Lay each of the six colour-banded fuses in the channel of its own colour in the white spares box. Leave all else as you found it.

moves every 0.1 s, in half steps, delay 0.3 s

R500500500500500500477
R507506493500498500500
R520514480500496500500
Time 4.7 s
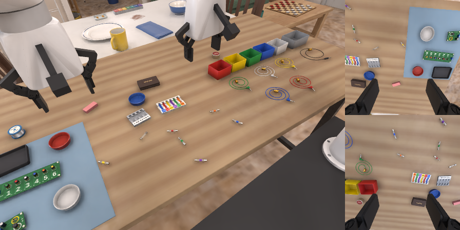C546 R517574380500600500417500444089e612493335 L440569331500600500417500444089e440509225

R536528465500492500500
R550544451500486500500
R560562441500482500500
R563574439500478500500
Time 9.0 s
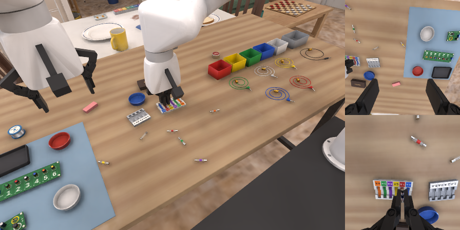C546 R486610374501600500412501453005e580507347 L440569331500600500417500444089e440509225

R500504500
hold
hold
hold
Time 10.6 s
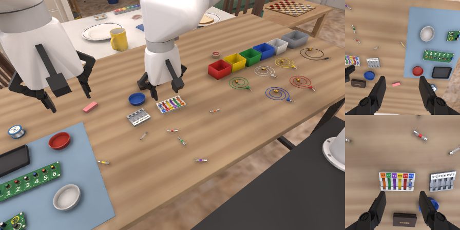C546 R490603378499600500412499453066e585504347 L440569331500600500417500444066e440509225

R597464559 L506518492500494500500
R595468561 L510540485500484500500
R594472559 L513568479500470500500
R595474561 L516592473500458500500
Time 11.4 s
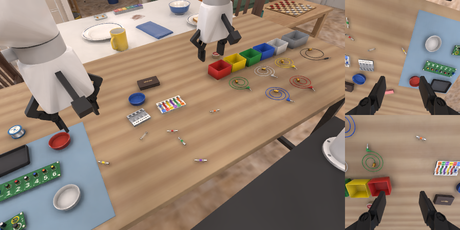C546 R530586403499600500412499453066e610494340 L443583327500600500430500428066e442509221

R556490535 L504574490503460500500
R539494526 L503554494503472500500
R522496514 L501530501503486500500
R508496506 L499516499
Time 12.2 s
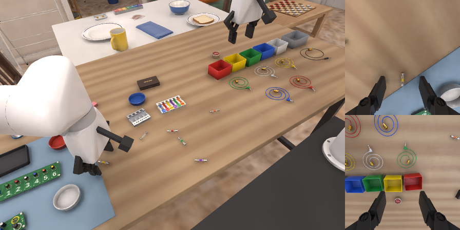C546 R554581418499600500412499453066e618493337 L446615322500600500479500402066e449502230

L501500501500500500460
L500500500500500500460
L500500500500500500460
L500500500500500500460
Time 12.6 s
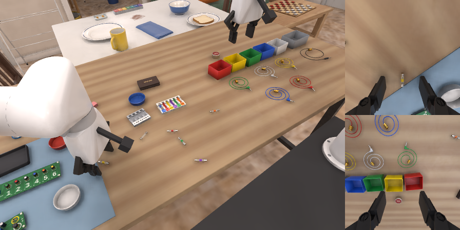C546 R554581419500600500411500454066e618493337 L446615322500600500479500402066e449502230

L500500500500500500463
hold
L500502500
hold
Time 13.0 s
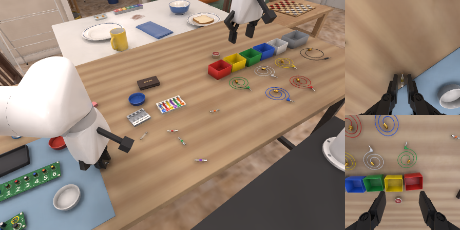C546 R554581419500600500411500453066e618493337 L446615322500600500479500402011e449502230

L501498501
L507486507500504500500
L514470520500510500500
L531462543500520500500
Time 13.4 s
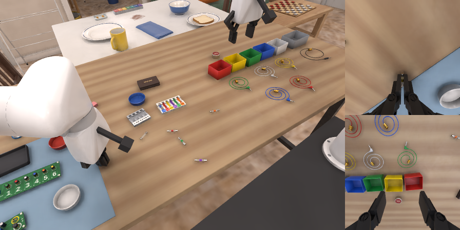C546 R554581419500600500411500454066e618493337 L446615322500600500479500402004e449502230

L550464566499528501500e492498549
L565472581499534501500
L556482571500532500500
L529492536
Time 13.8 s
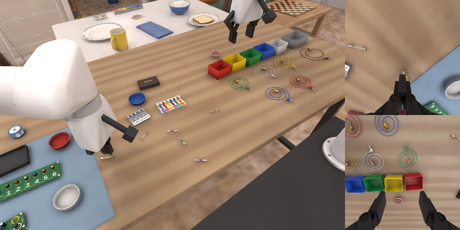C546 R554581419500600500411500454066e618493337 L451609329500600501468501405000e448502231

hold
hold
hold
L492492491500492500540
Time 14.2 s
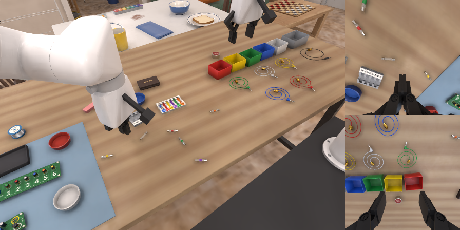C546 R554581419500600500411500453066e618493337 L461606340500600500452500412000e449502243

L482488481500480500540
L466502466500462500540
L455520454499446499540
L454534453499438499540
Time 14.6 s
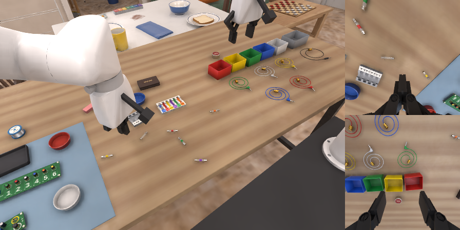C546 R554581419500600500411500453066e618493337 L460605339500600500454500411000e449501242

L461542460500438500500
L475540471500450500500
L485532484500466500500
L494520494500482500500
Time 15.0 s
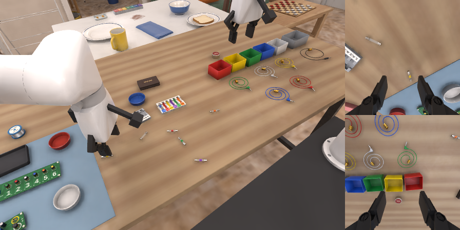C546 R554581419500600500411500454066e618493337 L450609330500600500495500400065e452500236

L500512497
hold
L500500500
hold
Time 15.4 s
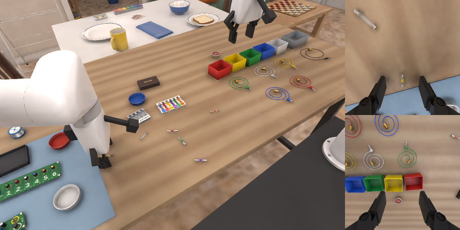C546 R554581419500600500411500454066e618493337 L448615327500600500517500402065e456498238

hold
L500500500500500500460
L500500500500500500460
L500500500500500500460
L500500500500500500460
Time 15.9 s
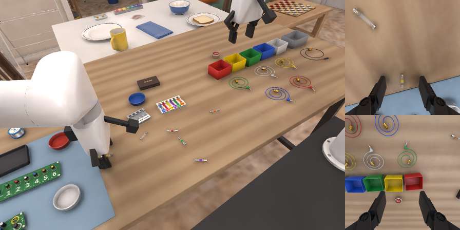C546 R554581419500600500411500454066e618493337 L448616326500600500518500402065e456498238

L500500500500500500470
hold
hold
hold
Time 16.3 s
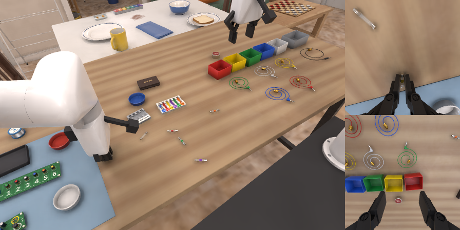C546 R554581419500600500411500454066e618493337 L448616326500600500518500402006e456498238

L500498503500502500500
L504484507500506500500
L514468517500514500500
L531462537500528500500e487506507
L547464557499540501500e490504532
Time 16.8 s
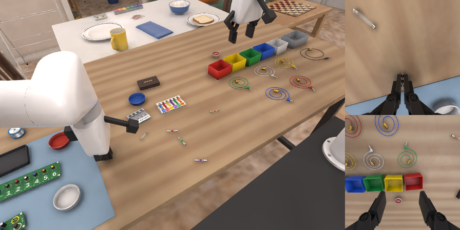C546 R554581419500600500411500454066e618493337 L448615327500600500517500401005e456498238

L561470574499550501500
L570480583500556500500
L572488589501558499500
L574492590501560499500
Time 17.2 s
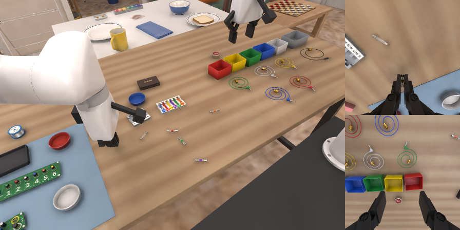C546 R554581419500600500411500454066e618493337 L454608335500600500497500400005e454499240

L574500587501560501500
L575508589501562501500
L570514583503560500500
L563520576503556500500
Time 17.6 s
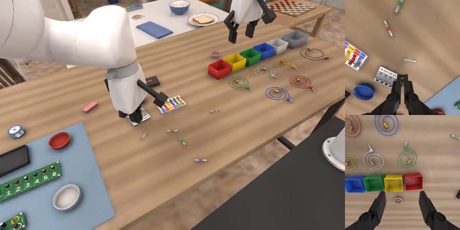C546 R554581419500600500411500453066e618493337 L469605353501600499455499411005e451503257

L550526560503546500500
L538530544501538501500
L519526526503524500500
L511520511501512499500
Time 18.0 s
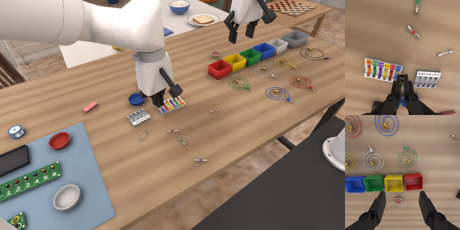C546 R554581418500600500411500454066e618493337 L484608371500600499421500439005e447514277

L503510503
L501504501
L500502500
hold
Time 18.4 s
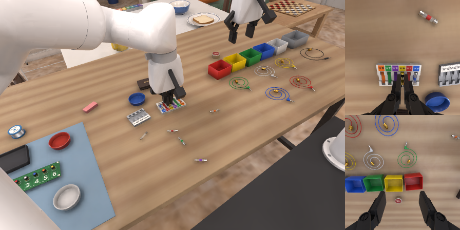C546 R554581419500600500411500454066e618493337 L490613377500600500410500456005e447521285

hold
hold
L500500500500498500540
L500500500500498500540
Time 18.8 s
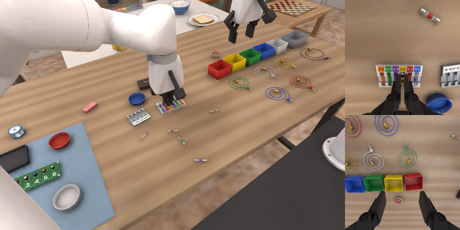C546 R554581419500600500411500454066e618493337 L490614378500600500410500456005e447521285

L500500500500498500540
L501496499500496500540
L503482489500496500531
L506468475
L513462445501496501500e508454451
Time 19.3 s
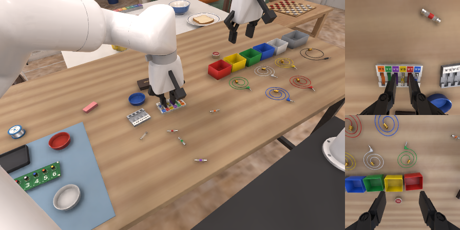C546 R554581419500600500411500454066e618493337 L490614378500600500411500455035e447521285

L524470413500494500500e511442431
L532484390500494500500
L531502380499492499500
L531520389499492499500
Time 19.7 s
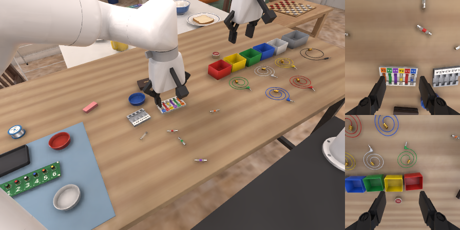C546 R554581419500600500411500454066e618493337 L491608371500600500412500452066e448515279

L524534407497492500500
L513540437497494500500
L507536468499496499500
L503526486
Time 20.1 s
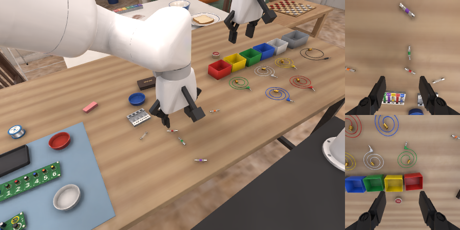C546 R554581419500600500411500454066e618493337 L498607347500600501415501447066e450505261

L503512494
L500504500
hold
hold
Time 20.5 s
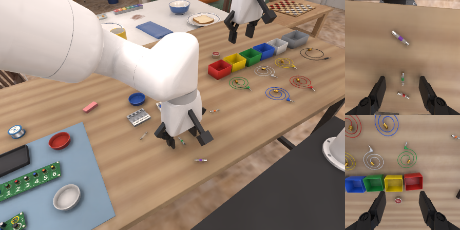C546 R554581419500600500411500453066e618493337 L500615338500600500417500445066e451503259

L500500500500500500460
L500500500500500500460
L500500500500500500460
L500500500500500500460
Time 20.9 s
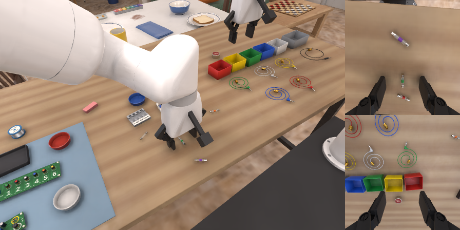C546 R554581419500600500411500454066e618493337 L500615338500600500417500445066e451503259

L500500500500500500467
hold
hold
hold
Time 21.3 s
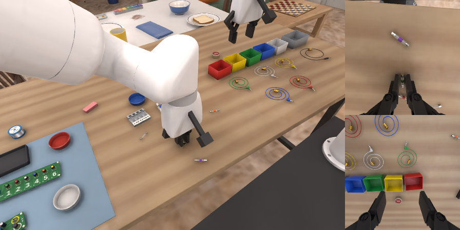C546 R554581419500600500411500454066e618493337 L500616338500600500417500445008e451503259

L500498503
L500484508
L498468521500502500500
L494460551500504500500
L491466579499506501500
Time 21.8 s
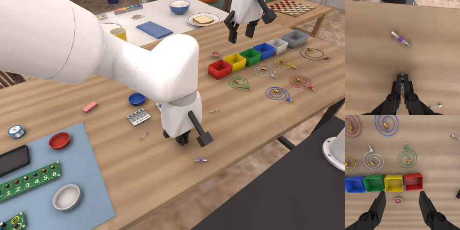C546 R554581419500600500411500454066e618493337 L500615338500600500417500445005e451503259

L489476603499508501500
L490488610500510500500
L487500610501508499500
L489512600503508500500
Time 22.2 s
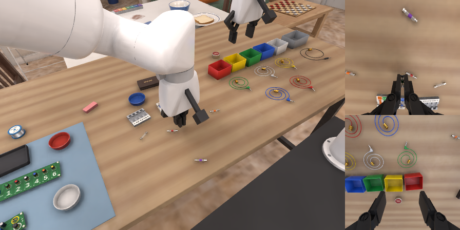C546 R554581419500600500411500454066e618493337 L499607351500600500415500448005e451505264

L492524581501508501500
L494528559501506501500
L497526534501504501500
L498520516
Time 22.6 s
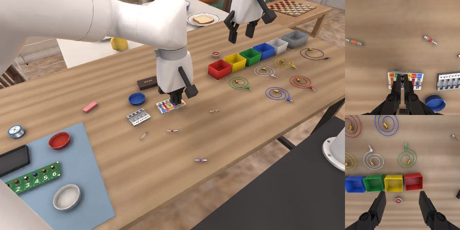C546 R554581419500600500411500454066e618493337 L497608374501600499412500453005e450515281

L503512506503502500500
L500504503
hold
hold
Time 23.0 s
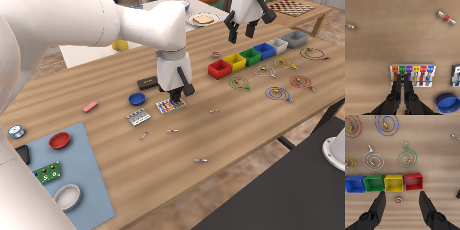C546 R554581419500600500411500454066e618493337 L496613380500600499410500456005e451522289

L500500500500498500540
L500500500500496500540
L500500500500496500540
L500498500500496500540
L506488497500490500535
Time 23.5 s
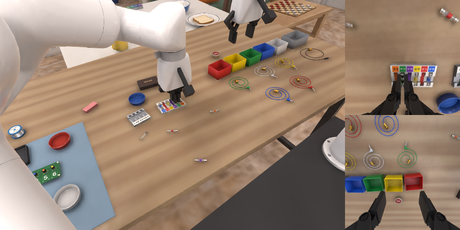C546 R554581419500600500411500454066e618493337 L496614381500600500410500456005e451522289

L514476495500480500500
L534470486500464500500e527474490
L553474479500446500500
L571480473500432500500e527480496
